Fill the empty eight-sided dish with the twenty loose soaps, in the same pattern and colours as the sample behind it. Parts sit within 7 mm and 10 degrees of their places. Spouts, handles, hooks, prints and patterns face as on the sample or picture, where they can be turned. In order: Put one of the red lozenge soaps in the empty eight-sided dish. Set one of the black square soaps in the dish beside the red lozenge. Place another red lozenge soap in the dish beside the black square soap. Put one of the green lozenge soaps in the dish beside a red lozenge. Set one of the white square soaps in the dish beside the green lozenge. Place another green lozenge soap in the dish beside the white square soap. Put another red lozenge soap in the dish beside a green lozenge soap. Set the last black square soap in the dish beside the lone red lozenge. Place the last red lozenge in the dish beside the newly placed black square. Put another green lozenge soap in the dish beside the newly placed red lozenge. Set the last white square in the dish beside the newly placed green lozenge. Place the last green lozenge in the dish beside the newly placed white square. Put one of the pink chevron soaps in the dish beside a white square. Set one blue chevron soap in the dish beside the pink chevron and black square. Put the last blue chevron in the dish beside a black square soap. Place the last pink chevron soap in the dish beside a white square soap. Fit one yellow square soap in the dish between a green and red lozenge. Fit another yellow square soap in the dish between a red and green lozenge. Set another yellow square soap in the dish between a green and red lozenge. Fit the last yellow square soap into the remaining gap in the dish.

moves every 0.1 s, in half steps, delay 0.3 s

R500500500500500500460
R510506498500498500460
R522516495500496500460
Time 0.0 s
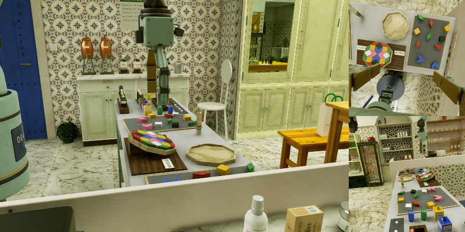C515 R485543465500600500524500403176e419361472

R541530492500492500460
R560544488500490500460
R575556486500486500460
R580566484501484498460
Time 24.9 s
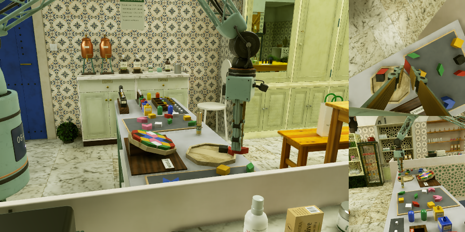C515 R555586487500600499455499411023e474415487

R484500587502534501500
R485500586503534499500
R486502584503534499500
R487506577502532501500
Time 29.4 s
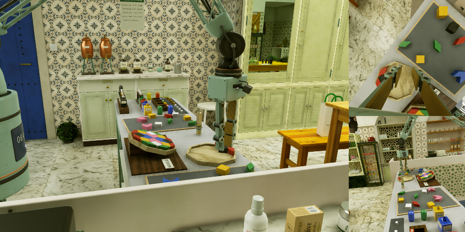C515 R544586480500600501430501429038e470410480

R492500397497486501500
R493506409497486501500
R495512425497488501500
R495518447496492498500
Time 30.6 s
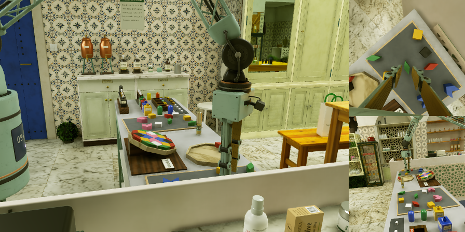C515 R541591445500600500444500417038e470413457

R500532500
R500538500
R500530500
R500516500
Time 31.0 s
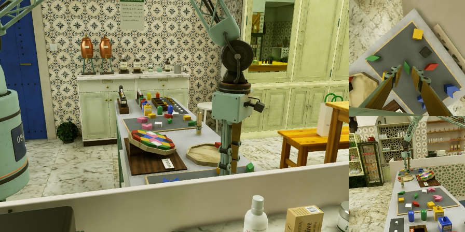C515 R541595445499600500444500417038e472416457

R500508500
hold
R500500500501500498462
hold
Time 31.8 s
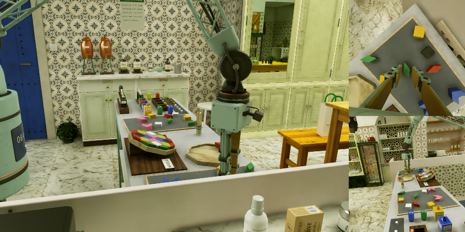C515 R541599445500600500444500417025e473418456

hold
hold
R500484500
R498464504
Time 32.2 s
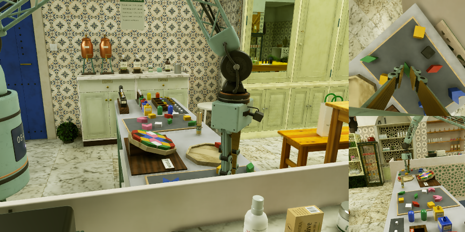C515 R541599445500600500444500417023e473418457

R498442519500498500500
R497438540500496500500
R495456570499492502500
R493480593499488502500
R492498609499486502500
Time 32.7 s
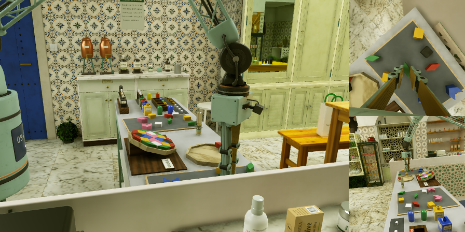C515 R541591447501600500444501417023e469411460

R492498610501488503500
R490498610502488501500
R490500610504488502500
R490502610503486499500
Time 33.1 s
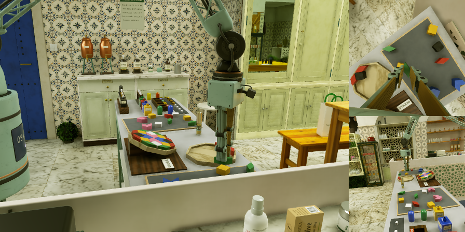C515 R539586467500600499452499412023e468407475

R491502608502486501500
R491500608502488501500
R491498608504488502500
R491500608504488500500
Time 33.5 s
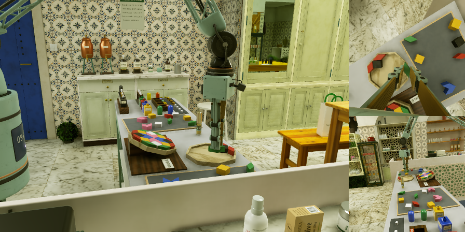C515 R537586490500600499460499408023e468406490

R491502606504488500500
R493508593502490501500
R494514576502490501500
R496520553
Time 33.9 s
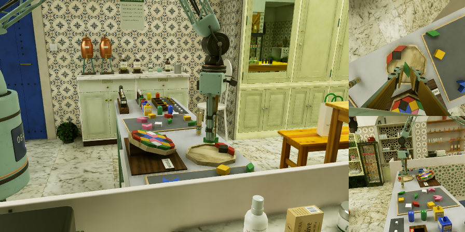C515 R535586513500600499468499405023e466407505

R498520530503496499500
R499516513
R500512504
hold
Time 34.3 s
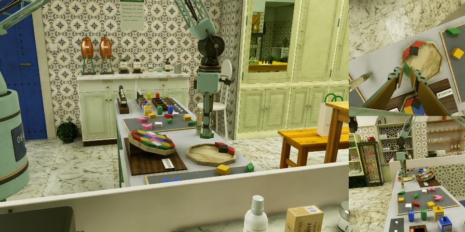C515 R534589528500600499474499403023e467410513

hold
hold
R500510500
R500520500
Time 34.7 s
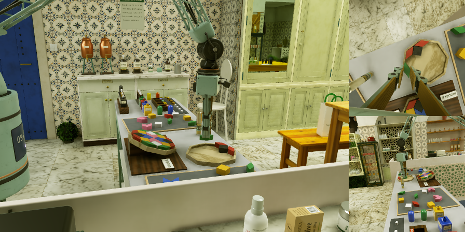C515 R534591529500600500475500403023e467411513

R500526496
R501522494
R501520498
R501520503
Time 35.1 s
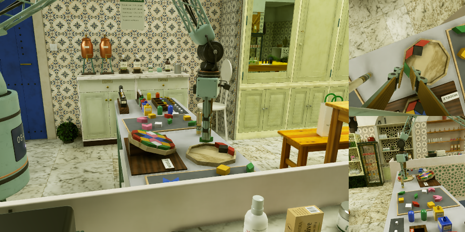C515 R534595529500600499475499403023e469413513

R498514504
R498508504
hold
R499502502502500501510
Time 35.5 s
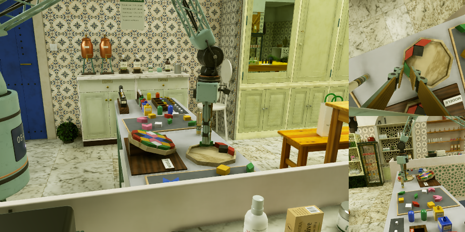C515 R534599529500600499475499403023e470416514

R499502502502500501505
hold
hold
hold
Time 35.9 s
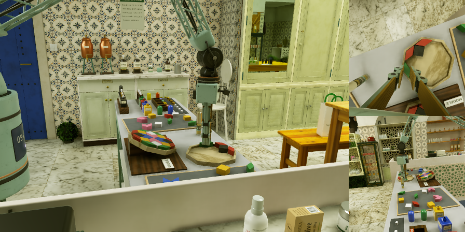C515 R534599529500600500475500403026e470416514

hold
hold
hold
R500484500
R500464500
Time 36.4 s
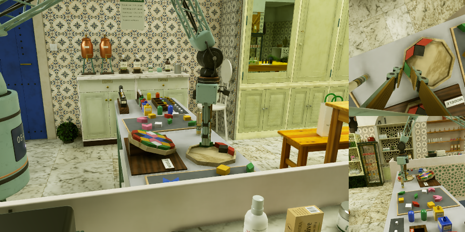C515 R534599529500600500475500403028e470416514

R500434500
R498418504500500500521
R495406522
R486412544499496502500
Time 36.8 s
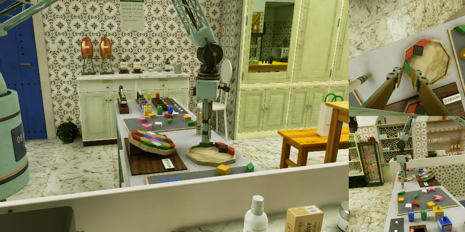C515 R534592529500600500475500403028e467411513

R481434571499494502500
R477458590499492502500
R473480604499492502500
R471494608501492503500
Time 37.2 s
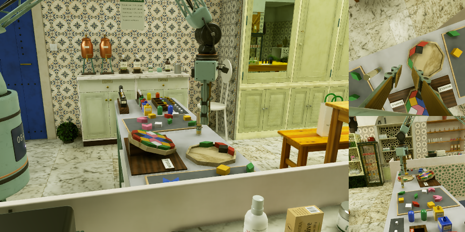C515 R532574537501600500477500403049e458399516

R471500608501490503500
R471500608502490501500
R471500608502492501500
R472500606502492501500
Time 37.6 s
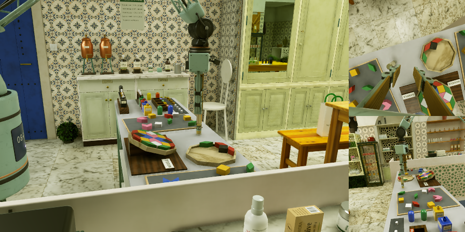C515 R526571559500600499483499401049e453399530

R472502606502490501500
R471500608503492499500
R471500608504492500500
R470502605504492502500
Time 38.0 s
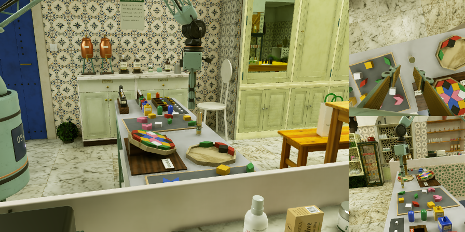C515 R519572582500600498490498401049e448402544

R472502606504490502500
R472500606503490499500
R472500606503492499500
R472502606503492499500
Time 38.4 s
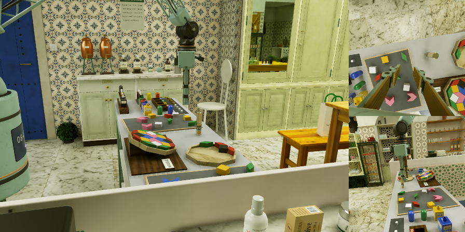C515 R513572605500600499496499400049e444406557

R472508606503492499500
R472514606504490500500
R473532598504492502500
R479550585503494499500
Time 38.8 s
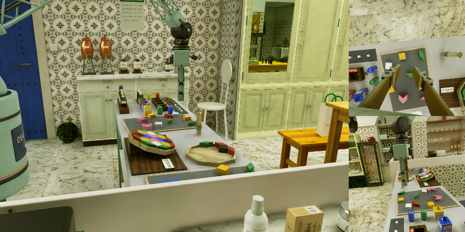C515 R507572627500600498502498400049e438411570

R484564554503496499500
R493570525
R500558504
R501542498
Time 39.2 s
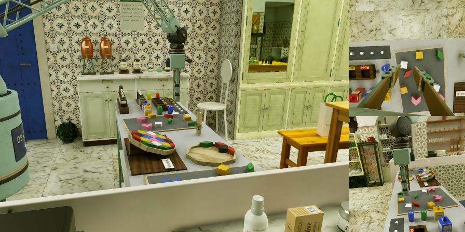C515 R502581645500600498507498400049e437423582

R502520496
R502512496
hold
R500502500
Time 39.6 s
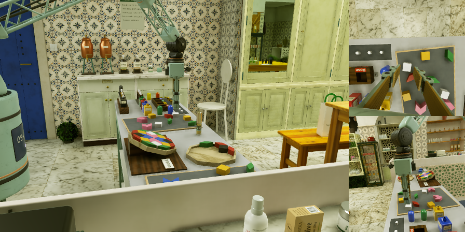C515 R502590646500600499507499400049e439428584

hold
hold
R500516500
R500532500
R500540500500498500500
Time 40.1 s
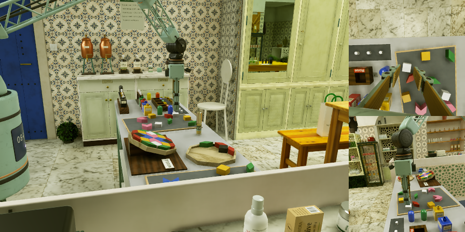C515 R502591646500600500507500400049e439429584

R500530500
R500516500
R500508500
R500502500
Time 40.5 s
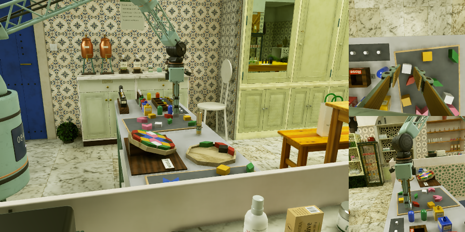C515 R502597646500600500508500400049e440433585

R500500500500500500460
R500500500500500500460
R500500500500500500460
R500500500500500500460
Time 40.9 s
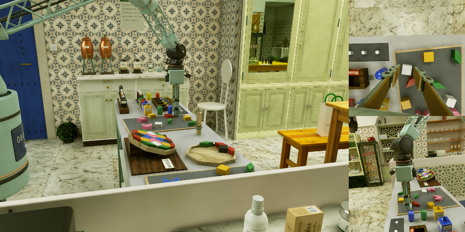C515 R502599646500600500508500400049e441434585

R500500500500500500490
R500500500500500500490
R500500500500500500490
hold
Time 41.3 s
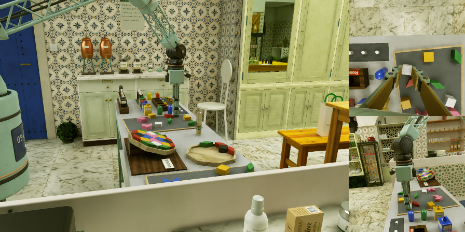C515 R502599646500600500508500400034e441434585

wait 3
R500484500
R500464500
R500434496
R503416488500498500500
R507404470499492502500
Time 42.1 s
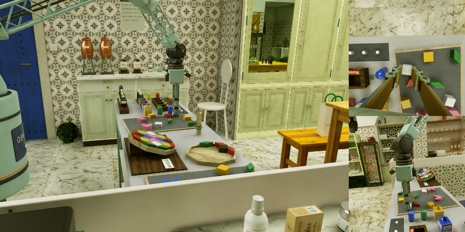C515 R502595645500600500508500400033e440431585

R512406450498486504500
R514418430498480504500
R518432412499474502500
R521452400497472501500
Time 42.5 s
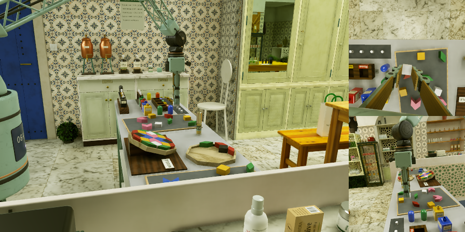C515 R504577640501600501513501401033e437417577

R525466393497470503500
R524480388497468503500
R525488386497468501500
R523494385497468501500
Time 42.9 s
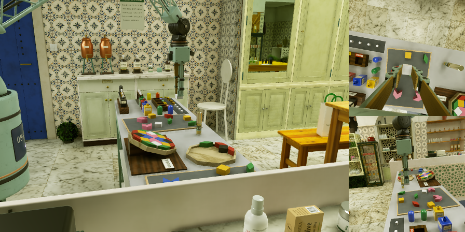C515 R508565620501600501533501406033e437404563

R524498388496468500500
R525500386496468500500
R525502386496468500500
R525502386497468501500
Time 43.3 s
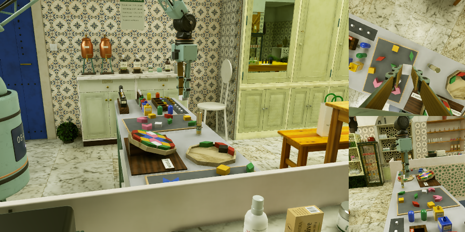C515 R513564596500600501555501416033e441397549

R523504387498468499500
R523508387498468499500
R524510388496468498500
R524516388496470500500
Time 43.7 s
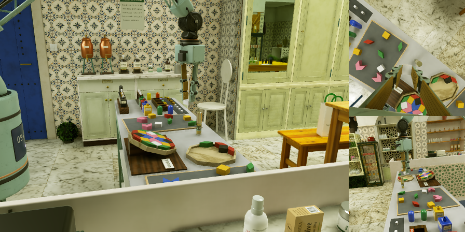C515 R518564572500600501573501432033e445394535

R524520390496470500500
R523530392498470499500
R523540396498470499500
R522554402498472499500
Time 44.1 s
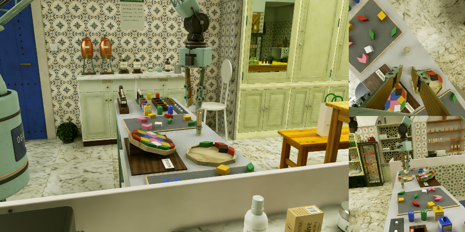C515 R523567548500600501587501451033e451393522

R519566414496476498500
R513570438496484498500
R507568461496490498500
R504554482
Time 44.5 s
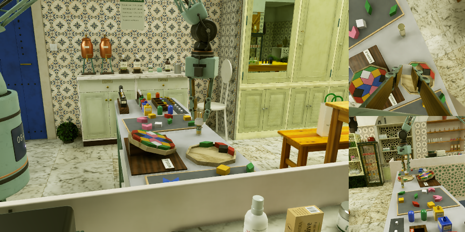C515 R528578527499600501595501470033e459399510

R502538495499498497500
R500520500
R500512500
R500506500
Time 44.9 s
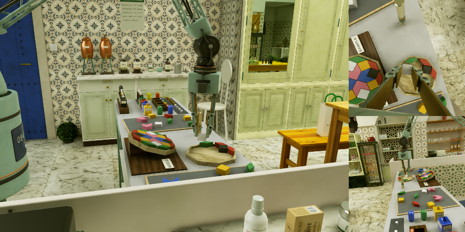C515 R529590522500600500597500474033e465407508

hold
hold
hold
R500510500
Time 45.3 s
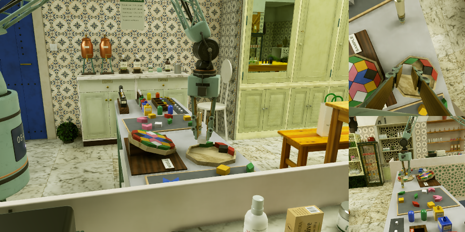C515 R529591522500600500597500475033e466408508

R501520498
R503526499
R501522498
R500520500
R500520500
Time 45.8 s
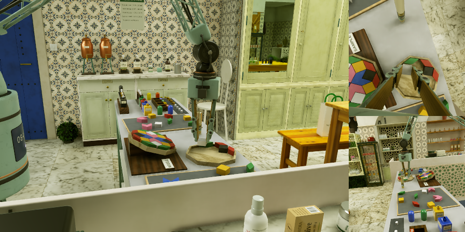C515 R529595522500600500597500475033e468410509

R499514502
R499508502
hold
R500502500500500500510
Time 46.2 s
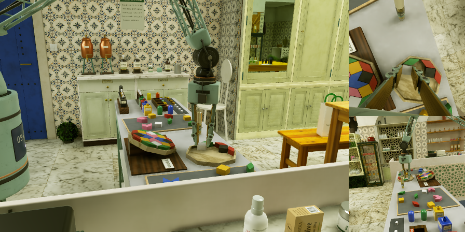C515 R529599522500600500597500475033e469413509

R500502500500500500505
hold
hold
hold
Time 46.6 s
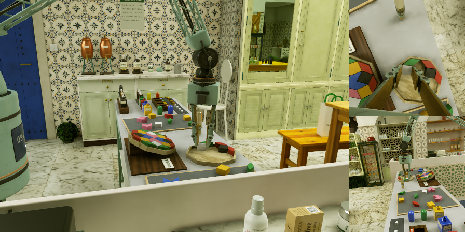C515 R529599522500600500597500475034e469413509

hold
R500484500
R499464502
R497436512
R491424525499502502500
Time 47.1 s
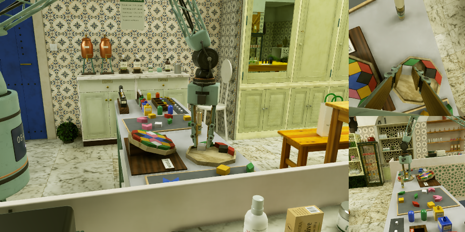C515 R529599522500600500597500475039e469413509

R480424548499504502500
R471436568499506502500
R464456585499508502500
R462472593499510502500
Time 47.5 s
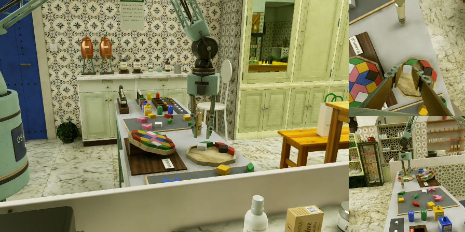C515 R528586525501600500596500474039e461402511

R461488596499510502500
R460496598502508501500
R460498598502508501500
R460500598502510501500
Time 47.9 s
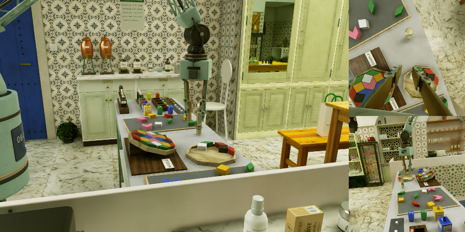C515 R520577543501600499595499467039e453397523

R460500598504510502500
R461500596504510502500
R461500596504508502500
R459504600502508501500
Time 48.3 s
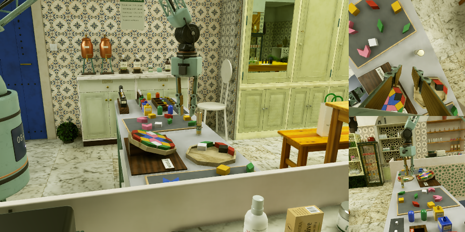C515 R511577564501600499592499461039e447397537

R460508598502510501500
R462512597502510501500
R461522595504508502500
R463530591504508502500
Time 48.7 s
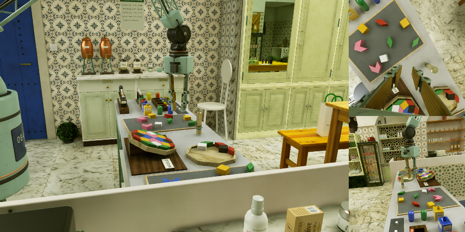C515 R503577585501600499589499455039e442398550

R469540574502506501500
R477548555502504501500
R488546532504504500500
R493536515
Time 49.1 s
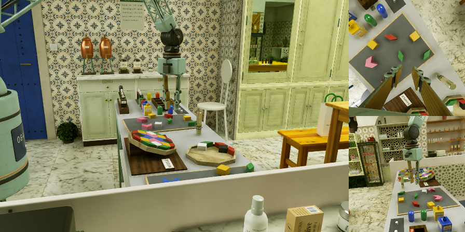C515 R495582605500600499586499449039e438405563

R499520502
R500510500
R501506498
hold
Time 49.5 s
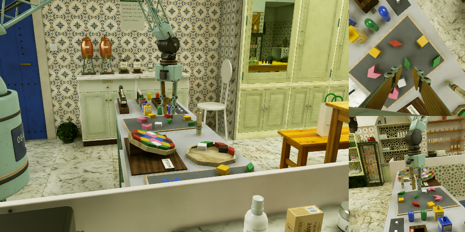C515 R492590611500600499585499447039e439410568

R500502500
hold
hold
R500516500
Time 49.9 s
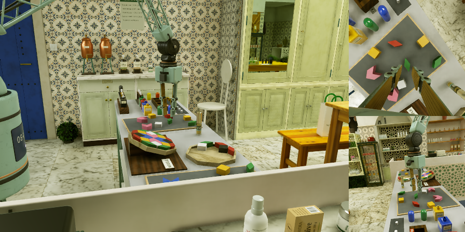C515 R493592611500600500585500447039e440410567

R500530500
R500538500
R500530500
R500516500
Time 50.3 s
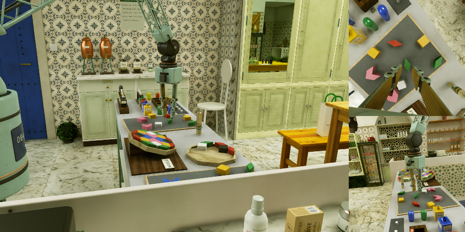C515 R492595611500600500585500447039e441413568

R500508500
hold
R500500500500500500461
R500500500
